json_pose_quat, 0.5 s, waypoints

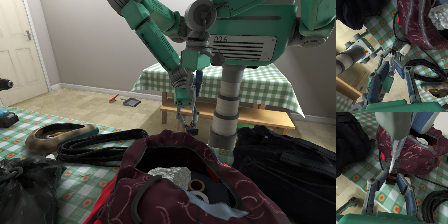R 474 -116 116, 73 37 -58, 44 -90 -1, 24. L 475 -107 223, 0 0 -100, 92 -38 0, 11. Base. Camera 1013 -6 421, -85 -30 -43, -33 94 1
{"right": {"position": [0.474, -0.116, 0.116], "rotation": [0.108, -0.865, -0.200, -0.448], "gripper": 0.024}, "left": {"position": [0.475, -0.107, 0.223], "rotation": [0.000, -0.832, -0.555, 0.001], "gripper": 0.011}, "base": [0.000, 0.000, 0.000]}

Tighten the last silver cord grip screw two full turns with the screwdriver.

{"right": {"rotation": [0.101, -0.867, -0.188, -0.449], "gripper": 0.000}, "left": {"position": [0.476, -0.107, 0.223], "rotation": [-0.001, -0.617, -0.787, -0.001], "gripper": 0.000}, "base": [0.000, -0.001, 0.000]}
